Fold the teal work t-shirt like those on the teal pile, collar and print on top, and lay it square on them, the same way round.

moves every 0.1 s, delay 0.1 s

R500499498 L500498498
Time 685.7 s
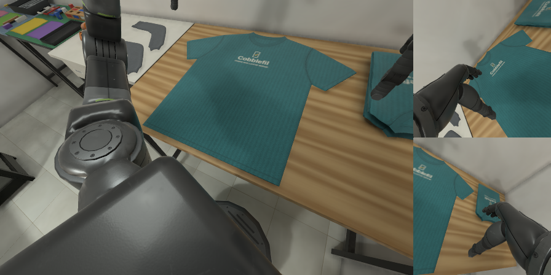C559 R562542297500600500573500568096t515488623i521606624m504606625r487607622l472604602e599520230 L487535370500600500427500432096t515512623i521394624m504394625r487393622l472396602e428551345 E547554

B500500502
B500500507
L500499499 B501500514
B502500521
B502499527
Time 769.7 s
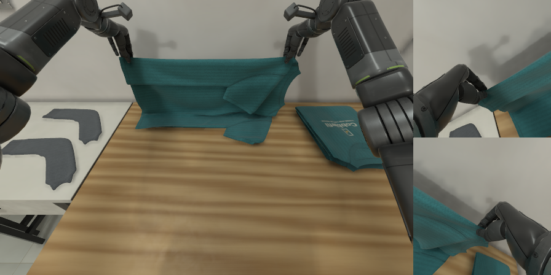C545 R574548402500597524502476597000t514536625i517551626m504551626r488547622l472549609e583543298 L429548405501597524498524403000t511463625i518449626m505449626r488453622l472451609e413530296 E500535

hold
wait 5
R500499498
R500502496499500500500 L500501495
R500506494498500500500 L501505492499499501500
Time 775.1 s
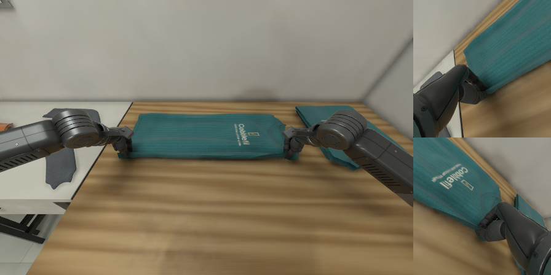C545 R573608339500600496502504600000t514536625i517551626m504551626r488547622l472549609e623579258 L428609341499600497499497400000t511463625i518449626m505449626r488453622l472451609e371551263 E500535

R500501490 L500501490
R501501491 L500500490
R500500494 L499500494499500500500
hold
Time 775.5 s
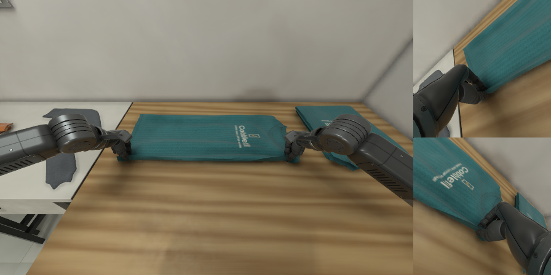C545 R573609336500600496502504600000t514536625i517551626m504551626r488547622l472549609e625579256 L428609338500600497499497400000t511463625i518449626m505449626r488453622l472451609e370551261 E500535

hold
hold
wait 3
L500499498
R501499496500499500500t503521492i503488496m500497498r499503500l499504501 L501499495t505480493i502511496m500503498r499496500l499497501
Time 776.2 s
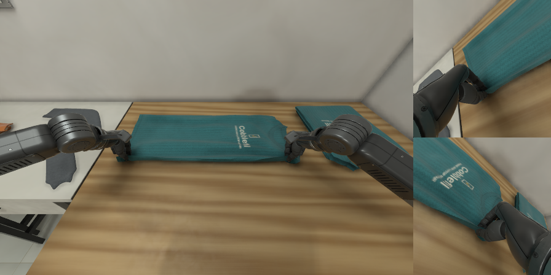C545 R573609335500600496502504600000t514536625i517551626m504551626r488547622l472549609e625578256 L428609338500600496499496400000t511463625i518449626m505449626r488453622l472451609e370551261 E500535

R501499492t502502498i503503500m500511500r499515502l497514502 L501498491501500500500t504499498i502495500m499489500r499485502l497485502
R501496490t501482499i503526501m500525500r498533502l498527501 L500496490t503519500i503477501m499475500r498467502l499471501
R500494491t500475499i501527500m500527499r499533500l501527500 L499494491t502525499i501473500m500477500r500468500l501471499
R500492493t500475499i501525498m500520499r501520498 L499491494t501525500i501478499r501480498
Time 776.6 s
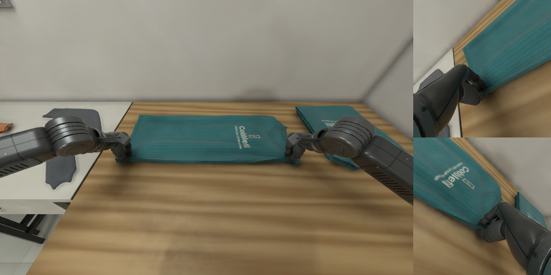C545 R573609333500600496501504600009t515535624i520557627m504562626r486562624l470563611e626578254 L429609335500600497498497400009t514465624i520443626m504438626r486437624l469437611e369551259 E500535

R500491496t500488500l502510498 L500491496t500512499i500487498m500490499r501494498l502491498
R500490497r501500499l501505498 L501490497t500504500i500494499
R500489498 L500490497i500497500
R500489498t500501500 L500489498m500499500
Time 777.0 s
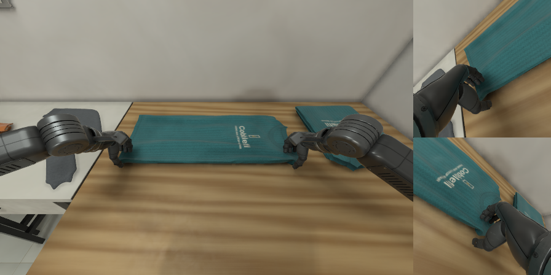C545 R573606331500600496501504600055t515512624i521581625m504582625r487582622l472582609e627576254 L428606334500600497499497400053t515488624i521419625m504420625r487418622l472417609e368551258 E500535

R500488498 L500489498
R500488498 L500488498
R500489499 L500489499
R500493499 L500492499
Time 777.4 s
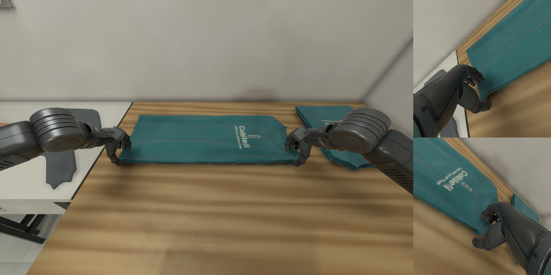C545 R573601331500600496501504600054t515512624i521582625m504582625r487582622l472584609e627575254 L428601333500600497499497400054t515488624i521419625m504419625r487418622l472416609e368550257 E500535

hold
hold
hold
B500498503
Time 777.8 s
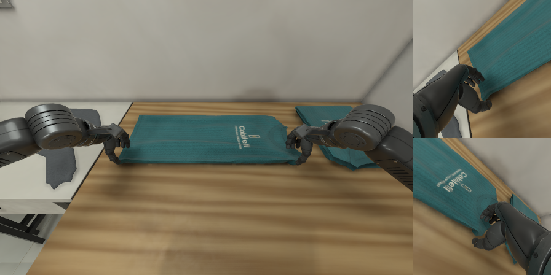C545 R573600331500600496501504600054t515512624i521582625m504582625r487582622l472584609e627575255 L428600333500600497499497400054t515488624i521419625m504419625r487418622l472416609e368549257 E500535

B499493512
B497485526
R502499499501500500500 B495476539
B495469550
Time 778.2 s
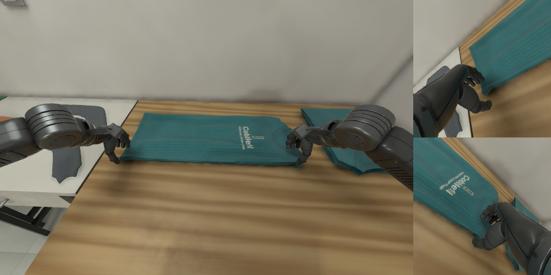C545 R574600331500600496501504600054t515512624i521582625m504582625r487582622l472584609e627575253 L429600333500600497499497400054t515488624i521419625m504419625r487418622l472416609e369549259 E500535

B494463560
B494459567
B494456573
B494455576
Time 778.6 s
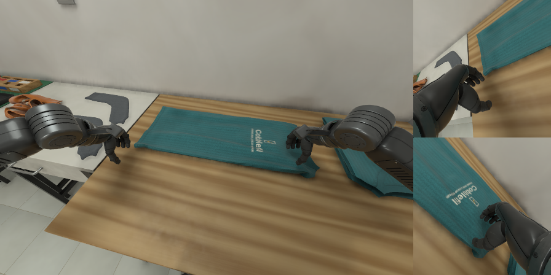C545 R573600331500600497501503600054t515512624i521582625m504582625r487582622l472584609e626575252 L429600333500600497498497400054t515488624i521419625m504419625r487418622l472416609e368549262 E500535

B493456574
B493456572
B494459567
B495464559
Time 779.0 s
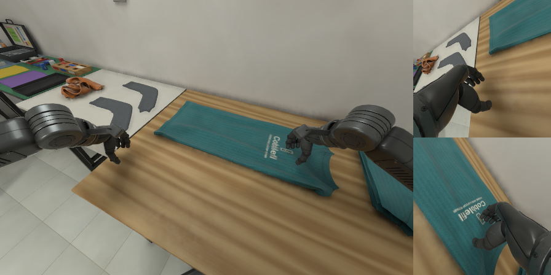C545 R573600331500600497501503600054t515512624i521582625m504582625r487582622l472584609e626575252 L428600333500600497499497400054t515488624i521419625m504419625r487418622l472416609e367549261 E500535

B495471549
B496478537
B497486524
B499494511
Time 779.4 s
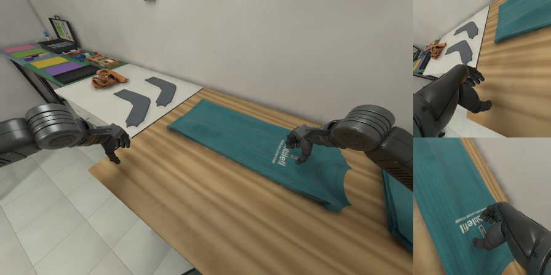C545 R573600331500600497501503600054t515512624i521582625m504582625r487582622l472584609e626575254 L428600333500600497499497400054t515488624i521419625m504419625r487418622l472416609e367549259 E500535

hold
hold
hold
hold
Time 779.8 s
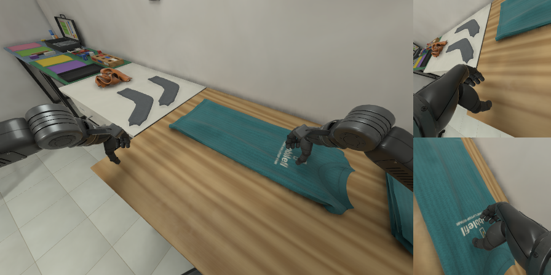C545 R573600331500600497501503600054t515512624i521582625m504582625r487582622l472584609e627575255 L428600333500600497499497400054t515488624i521419625m504419625r487418622l472416609e369549257 E500535

hold
hold
hold
R499497504500498500500 L508497501500499500500
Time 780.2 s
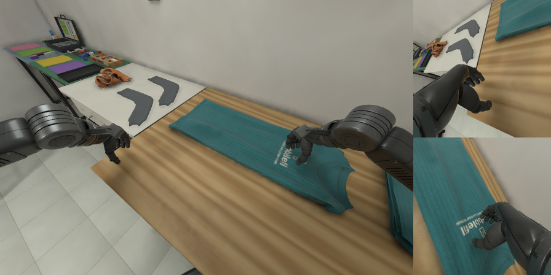C545 R573600331500600497501503600054t515512624i521582625m504582625r487582622l472584609e627575255 L428600333500600497499497400054t515488624i521419625m504419625r487418622l472416609e368549257 E500535

R498495508500495500500 L517495502500497500500
R498493514501492500500 L527493504501496500500
R497492518501490500500 L534492506501495500500
R497490522501489500500 L542491507501494500500
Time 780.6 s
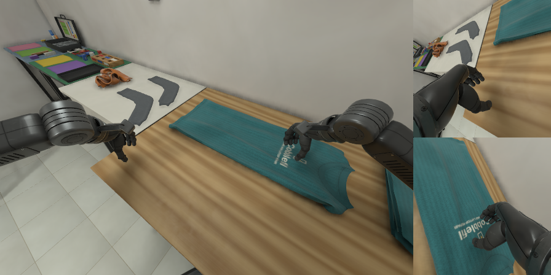C545 R573598335500600497493503600054t515512624i521582625m504582625r487582622l472584609e626575257 L436598335500600497503497400054t515488624i521419625m504419625r487418622l472416609e371549263 E500535

R495491524501487501500 L548491507501493500500e533491544
R495491525502486501500 L550492507501492500500e538487544
R495492525502486500500 L550492507501492501500e541489542
R494493526502486500500 L550493506501492501500e545492540
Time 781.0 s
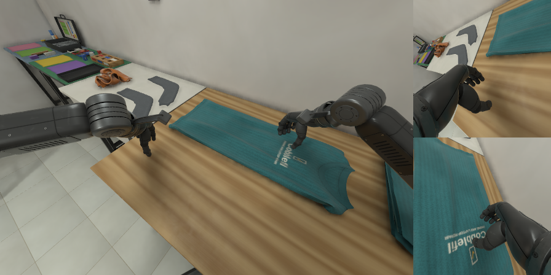C545 R571595345500600499475501597054t515512624i521582625m504582625r487582622l472584609e622576263 L455595338500600499513499401054t515488624i521419625m504419625r487418622l472416609e383545279 E500535

R494495526501487500500 L550495505501492500500e546495536
R494497525501487500500 L550497505501492500500e550496533
R493497525501487500500 L550498505501492500500e551497529
R493498525501487500500 L551499505501492500500e556498526
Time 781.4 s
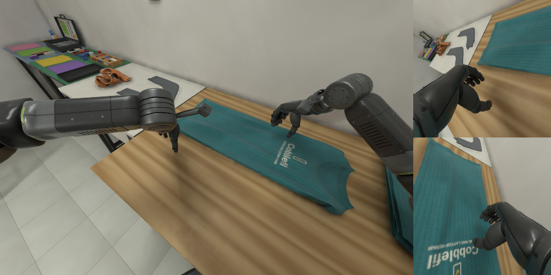C545 R569594356500600499457501590054t515512624i521582625m504582625r487582622l472584609e616576271 L475594340500600500524500403054t515488624i521419625m504419625r487418622l472416609e402542293 E500535

R492499526501487500500 L552500505501491500500e558499522
R492501526501488500500 L552501504501491500500e559501518
R491501527501488500500 L552502503500491500500e560502513
R491502526500488500500 L551503503500491500500e560504509
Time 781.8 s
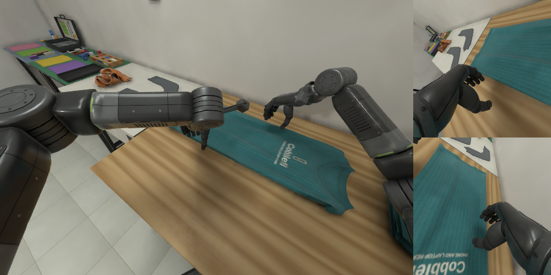C545 R566594367500600500442500581054t515512624i521582625m504582625r487582622l472584609e608574280 L497594342499600500536501407054t515488624i521419625m504419625r487418622l472416609e425541302 E500535

R491501525501488500500 L551502503501491500500e560504504
R491504523500488500500 L548504501501491500500e558506500
R492504522501488500500 L546505499501491499500e556507496
R493509517501490499500 L539509498501493499500e548509494
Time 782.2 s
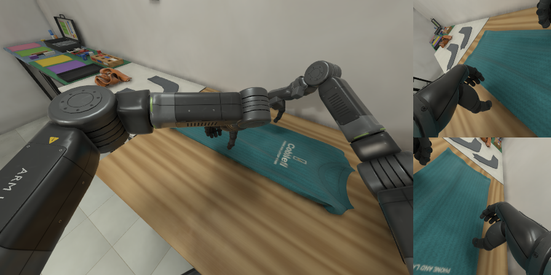C545 R562596377499600499429500570054t515512624i521582625m504582625r487582622l472584609e597571289 L517596343499600500548501412054t515488624i521419625m504419625r487418622l472416609e449543304 E500535

R494513512501492499500 L531513497501495500500
R495514508 L522514497501497500500
R496512506500497500500 L514512497501498499500
R498507503 L507507498
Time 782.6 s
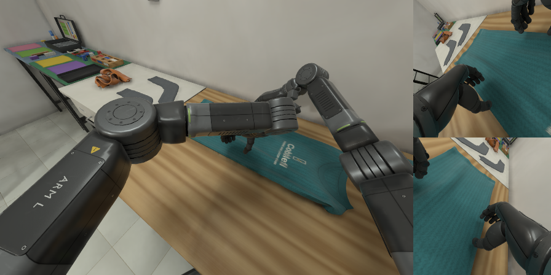C545 R561602383500600500422500563054t515512624i521582625m504582625r487582622l472584609e588569295 L529602342499600501554501416054t515488624i521419625m504419625r487418622l472416609e465547301 E500535

hold
L499499499500500500500
hold
hold
hold
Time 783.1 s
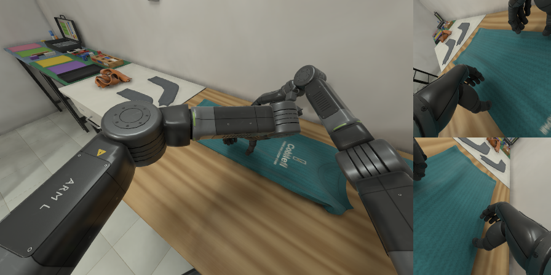C545 R560603384500600500421500562054t515512624i521582625m504582625r487582622l472584609e586568296 L530603342500600501554501416054t515488624i521419625m504419625r487418622l472416609e467549301 E500535

hold
R498498499 L498499500
hold
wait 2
R497503498 L497504498
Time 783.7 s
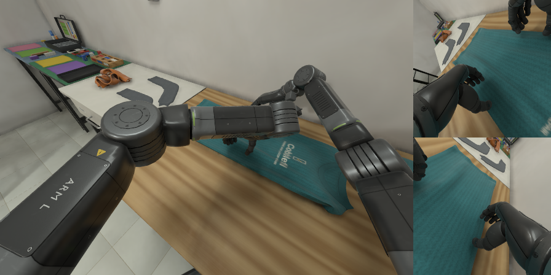C545 R560603384500600500421500562054t515512624i521582625m504582625r487582622l472584609e586568296 L530603342500600501554501416054t515488624i521419625m504419625r487418622l472416609e467549301 E500535

R495509497501499500500 L494509498500499500500
R495513497 L494512498
R496512498 L496511499
R498506499 L499507498
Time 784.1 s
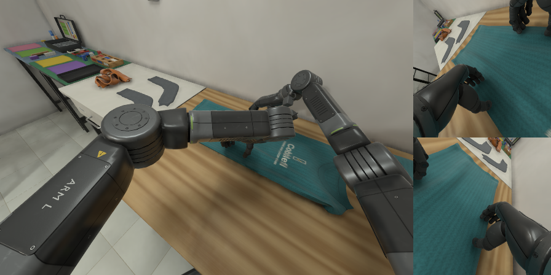C545 R559607383500600500421500561054t515512624i521582625m504582625r487582622l472584609e587571295 L529607342499600501555501416054t515488624i521419625m504419625r487418622l472416609e466551301 E500535

hold
R499499498
hold
hold
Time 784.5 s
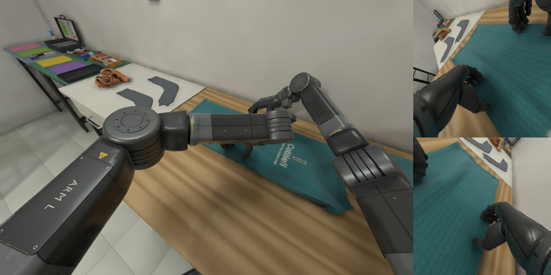C545 R559608383500600501421499561054t515512624i521582625m504582625r487582622l472584609e586572295 L529608342499600501555501416054t515488624i521419625m504419625r487418622l472416609e466552302 E500535

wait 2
R499500499 L499500499
R499503499 L499504499
R499505499 L499506499
R499505498 L499505499
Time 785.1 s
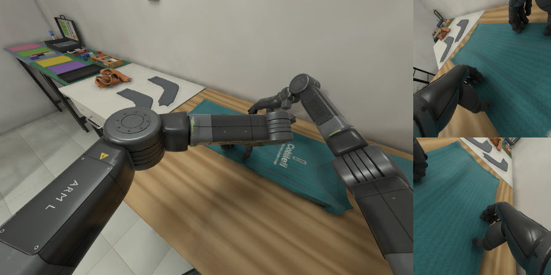C545 R559610383500600500421499561054t515512624i521581625m504582625r487582622l472584609e586572295 L529610342499600501555501416054t515488624i521419625m504419625r487418622l472416609e466552302 E500535

R499503498 L499504500
R499503498 L499504499
R499504499 L499504499
R499504499 L499505499
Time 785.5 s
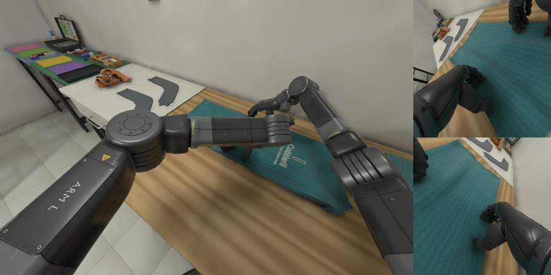C545 R559611384500600501421499561054t515513624i521582625m504582625r487582622l472584609e586573295 L529611342499600501555501416054t515488624i521419625m504419625r487418622l472416609e466554302 E500535

R499504499r501500500
L499504499t501499500
hold
R500505499
Ri501500500m500500501
R500504499r499500499 Lm500499501
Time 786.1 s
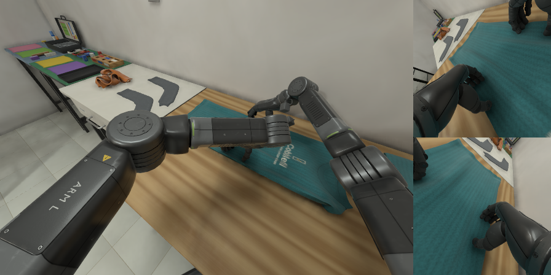C545 R559611384500600501421499561054t515512624i521581625m504581625r488582622l472584609e586573296 L529612343500600501555501416054t515488624i521419625m504419625r487418622l472416609e466554302 E500535

L499503500
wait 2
Rt500505500i500495500m500495500r500495501l500493500 Lt501494500i500505500m500505500r500505500l500506500
Lt500495500
Ri500495500m500495500r500495501l500493500 Li500505500m500505500r500505500l500506500
R500503498t500505500i500495500m500495500r500495500l500494500 Lt500495500i500505500m500505500r500506500l500506500
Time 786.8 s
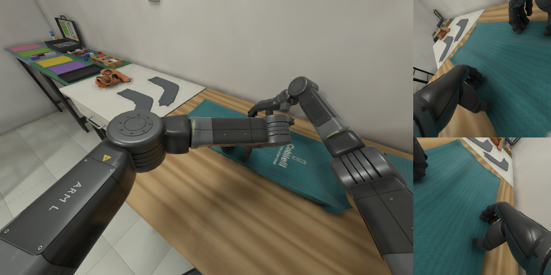C545 R559611384500600501421499561051t515513624i521578625m504579625r487578622l472578609e586573296 L529611343499600501555501416050t515487624i521421625m504422625r487422622l472421609e467554302 E500535

Ri500495500m500495500r500495500l500494500 Li500505500m500505500r500506500l500506500
Rt500505500i500495500m500495500r500495500l500494500 Li500505500m500505500r500506499l500506500
R499504499t500505500i500495500m500495500r500495500l500495500 Lt501495500i500505500m500505500r500506499l500506500
Rt501506500i500495500m500495500r500495500l500495500 Lt501495500i500505500m500505500r500506500l500505500
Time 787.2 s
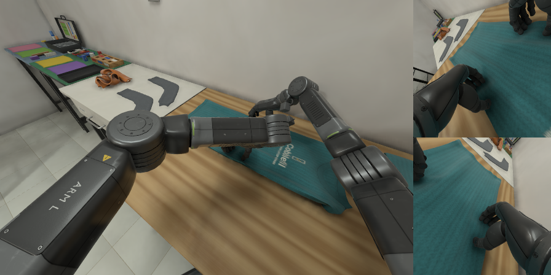C545 R559611384500600501421499561044t514514624i521573625m504573625r487572622l472571609e586573295 L529611343499600501555501416044t514485624i521426625m504427625r487428622l472428609e466554302 E500535

Ri500495500m500495500r500494500l500495500 Lt501495500i500505500m500505500l500505500
Rt501506500i500495500m500495500r500495500l500495500 L499504498t500494500i500505500m500505500r500505500l501505500
Rt501507500i500495500m500495500r500494500l500495500 Lt500494500i500505500m500505500r500506500l501505500
Ri500495500m500495500r500494500l501495500 Lt500494500i500505500m500505500l500505500
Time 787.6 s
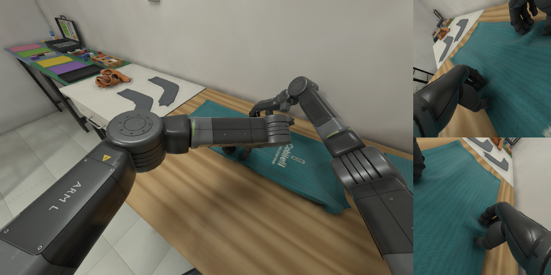C545 R559611384500600501421499561036t515516625i521568625m504568625r487566622l472565609e586573296 L529611343500600501555501416036t515482624i521430625m504432625r487435622l472434609e466554302 E500535

Rt500508500i500495500m500495500r500494500l501496500 L498504499t500493500i500505500m500505500r500505500l500504500
Rt500508500i500495500m500495500r500494500l500496500 Lt500493500i500505500m500505500r500506500l500504500
Rt500508500i500495500m500495500r500494500l500496500 Lt500492500i500506500m500505500l500504500
R500504499t500509499i500495500m500495500r500494500l500496500 L499504499t500492500i500506500m500505500r500506500l500504500
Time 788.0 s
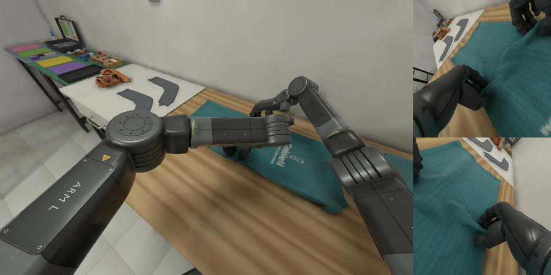C545 R559611384500600501421499561026t515521625i521562626m504562625r487559622l473559609e586573296 L529611343500600501555501416027t515477625i521435626m504437625r487442622l472440609e466554302 E500535

Rt501505499i500494500m500495500r500494499l500496500 Lt500491500i500506500m500505500r500506500l500504500
Ri500494500m500495500r500494499l500496500 Lt500491499i500507499m500506499r500506500l500505500
R500503499i500493500m500494500r500494500l500496500 Lt500490499i500507500m500506500r500506500l500505500
Ri500493500m500494500r500495500l500495500 Lt500496499i500507499m500506500l500505500
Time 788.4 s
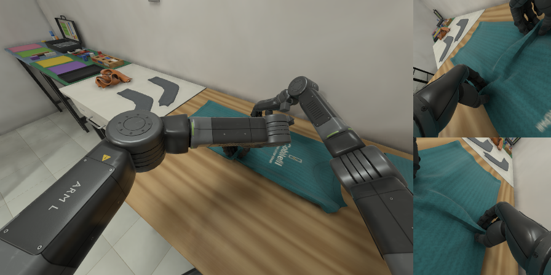C545 R559611384500600501421499561018t514524625i521557626m504557626r487552622l472554609e586573296 L529611343500600501555501416016t515472625i521441626m504442626r487449622l472445609e466554302 E500535

R500504499i500492499m500494500 L499503498i500504499m500505500l500504500
Ri500493498m500493499 Li500501499m500506499
Rt500505500i500497499m500496499 L500504498m500506499
Rt501514498i499494498m500498498 Lm500506499
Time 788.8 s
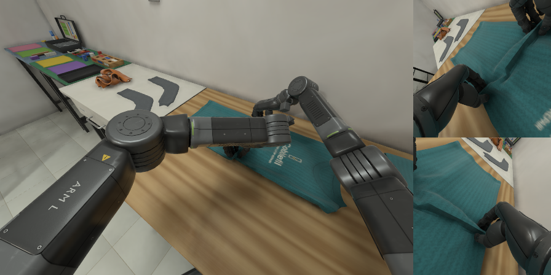C545 R559611384500600501421499561011t515524625i521550625m504551626r487547622l472550609e586573295 L529611343500600501555501416010t515471625i521444626m504447626r487453622l472451609e466554302 E500535

Rt502523494i498490495m500496497 Lt501488497i500505498m501503498l501499500
R500504498t503529491i498487494m501493497 Lt502479494i499510497m501504497l501500500
Lt503472490i499513495m501506496
L499503499t503475491
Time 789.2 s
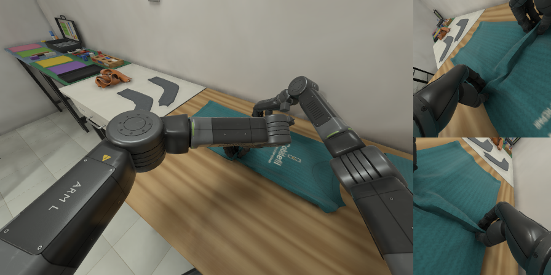C545 R559611384500600501421499561006t514528624i521548625m504550625r487547622l472549609e586573295 L529611343499600501555501416005t515467624i521446625m504449625r487453622l473450609e466554302 E500535

hold
Rt502527491m500492496
Li499512495m501507497
Lt503476491
hold
R500500499 L499499499
R500496498 L499495499
R500490498 L499488499500501500500m500508497
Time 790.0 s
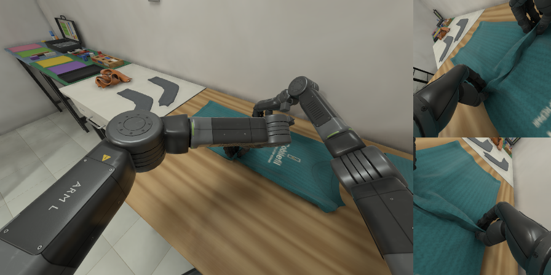C545 R559611384500600501421499561005t515529624i524548625m505550626r487548622l472549609e586573295 L529611342500600501555501416003t515465624i522447625m504448625r487453622l473451609e466554302 E500535

R500483497 L499482498
R501476497500501501500m500491496 L500477497
R501473497 L500475496501500501500
R502474497501501502500 L500474496t502476490i498513495
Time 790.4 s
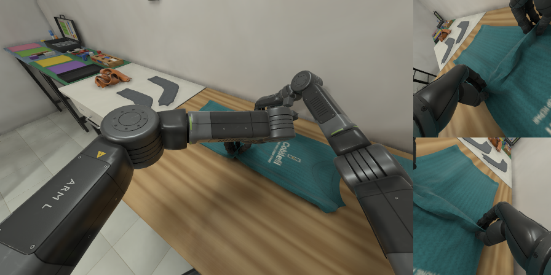C545 R559605383499600500421499561004t515530624i524548625m504550626r487548622l472549609e587571295 L529605341499600501554501416002t515465624i522447625m503449626r487453622l473451609e465551301 E500535

R501474497 L501474497502501501500m501508496
R502474496501501502500 L501475497502501501500
R501474495501501502500 L501474496502501501500t503475491
R502474495502501502500 L500474496502501501500e502482497
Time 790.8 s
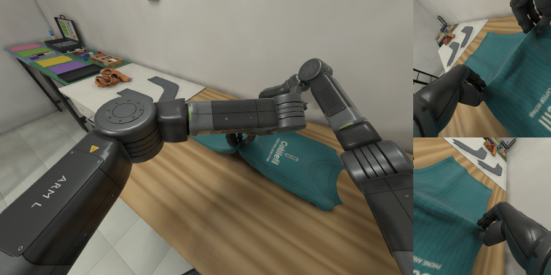C545 R560595382497600502422497562004t515530624i524548625m504550626r487548622l472549609e589568295 L529595341498600503553504416002t515465624i520447625m503449626r487453622l473451609e466546301 E500535

R503474495502501501500 L500474496502502502500e503483497
R503475494502501502500 L500475496502502502500t503475490i499514495m501509496e503486497
R503475494501502502500 L500475496502502501500e503487497
R503474494502502502500 L500475496503501501500t503475490e502481495
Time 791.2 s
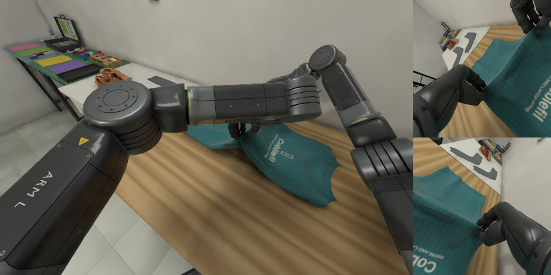C545 R561585380494600504423493563004t515530624i524548625m504550626r487548622l472549609e592565294 L530585339496600506551507414002t515465625i520447626m503449626r487453622l473451609e467539300 E500535

R502474494502502502500 L499475496503501502500t503474490i500515494e501477493
R501478494502502503500 L498478496503502502500m502509496e502482495
R501480496 L498480498502502501500e500486496
R500486497501501502500 L498486498501501501500
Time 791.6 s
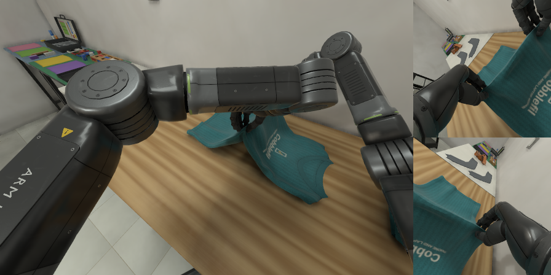C545 R563575379491599507425489565004t515530624i524548625m504550626r487548622l472549609e595563292 L530575338494599510549512414002t515465625i521447626m504449626r487453622l473451609e467530298 E500535

R499488497 L498488499501501501500m500510495
R499494497
hold
R499498499
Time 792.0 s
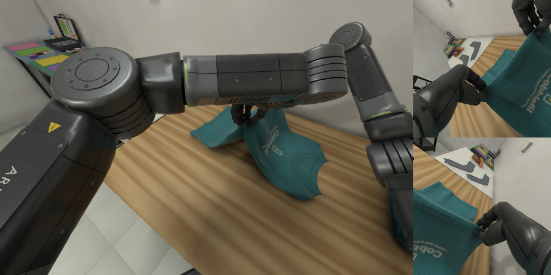C545 R563571378490599508426487566004t515530624i524548625m504550626r487548622l472549609e595561292 L529570338493599512548514413002t515465625i521448626m505449627r487453622l473451609e467527297 E500535

L499499499
hold
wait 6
R499495498501501500500 L499495498501500500500
R499490497502501501500 L498490498502501500500
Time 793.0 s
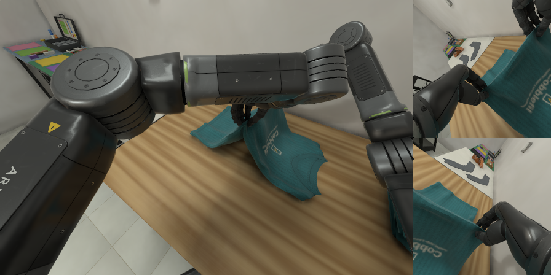C545 R563571378490599508426487566004t515530624i524548625m504550626r487548622l472549609e595561292 L529570338493599512548514413002t515465625i521448626m504449627r487453622l473451609e467527297 E500535

R500484497502501502500 L498485497502501500500
R500480496502501502500 L497481497503501501500e499485494
R499476495503502502500 L496477497503502501500e498477491
R499473494503503502500 L496474497504502501500e498478491
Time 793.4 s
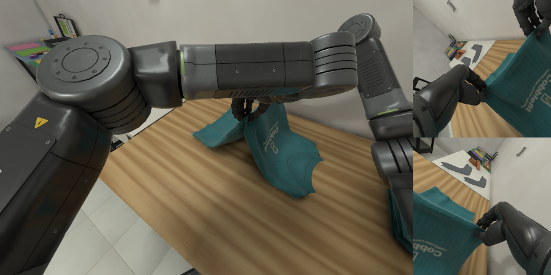C545 R563565377487599511428483567004t515530624i524548625m504550626r487548622l472549609e596560292 L529565338492598515546517413002t515465625i521448626m504449627r487453622l473451609e466524296 E500535

R500472494503503503500 L495473497504503502500
R500472494503503504500 L495473498504503502500
R500473493504503504500 L494473498504503502500
R500473493504504503500t503526491 L494473498504504502500
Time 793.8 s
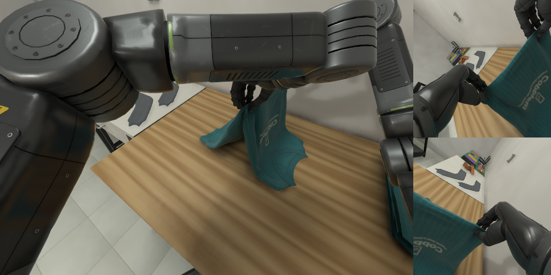C545 R563554376484597516432477569004t515530624i524548625m504550627r487548622l472549609e598558291 L527554338490597521542523412002t516465625i521447626m504449627r487453622l473451609e464517293 E500535

R500472493504504503500e507492496 L494472497505504502500
R500472492504504503500 L494472498505504502500
R500472492504505504500 L494473498505505502500e493484492
R499472492504505504500 L493473498505505502500e492480489
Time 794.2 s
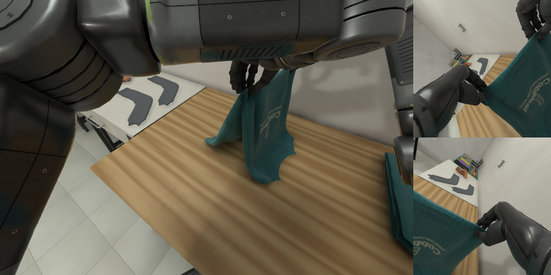C545 R563543373481595523437470571004t515530624i524549625m504550627r487548622l472549609e601554289 L525543337489595528537530412002t516465625i521447626m504449627r487453622l473451609e461511291 E500535

R499473491504505504500 L492473498506505502500e490478487
R498474491504505503500 L491474499506506502500e488482489
R497474492505506503500 L490474501506506502500e486486492
R496475492505507503500m501490495 L488476501505506501500
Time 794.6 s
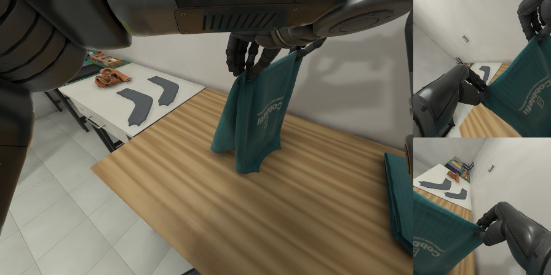C545 R563533371478593530444463574004t514531624i524549625m504550627r487548622l472549609e603552288 L523533338489593536528538412002t516465625i521447626m504449627r487453622l473451609e457503286 E500535

R496476492505507504500 L488477502505506501500
R496478492504506504500 L488478503505507501500
R495480493504506503500 L488479503505507501500
R495480493504507502500 L488480503505507501500
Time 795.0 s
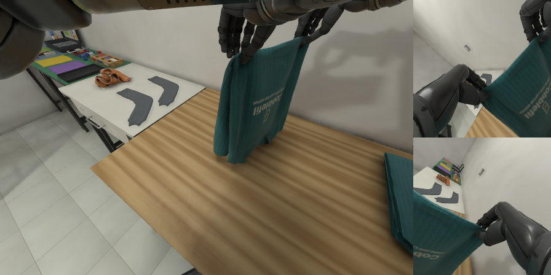C545 R562524368476590538453455576004t514531624i524549625m503551627r487548622l472549609e604551287 L518524340491590543520544413002t516464625i521447626m504449627r487453622l473451609e450500285 E500535

R494481493505508502500 L487481503505507501500
R494481492505508502500 L487482504505508501500
R495483492504507502500 L488483505505508500500
R495484493503507502500 L488484505504508500500
